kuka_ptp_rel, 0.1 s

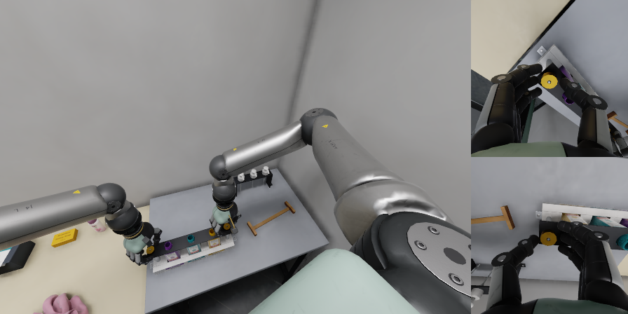R joints 87 40 -113 111 -67 -11 73, 442 -193 991, -1 0 -100, 6 100 0, 35, tips 0 -27 145, 23 22 146, 0 26 147, -23 21 146. L joints 91 19 -118 94 -62 -1 -77, 507 87 991, 0 -1 -100, 48 -88 1, 35, tips 0 26 145, 23 -20 146, 0 -26 147, -23 -19 146. Torso joints 928. Base. Camera 129 -45 1663, 64 -39 -66, -52 -86 0

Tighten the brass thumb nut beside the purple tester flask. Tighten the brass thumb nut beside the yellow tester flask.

R: PTP_REL {A1 0.59, A2 -0.26, A3 -0.75, A4 0.04, A5 0.44, A6 0.26, A7 -10.65}
R: GRIP(34.6)
L: PTP_REL {A1 -1.26, A2 0.47, A3 1.91, A4 -0.42, A5 -1.43, A6 -0.88, A7 9.93}
L: GRIP(35.7)
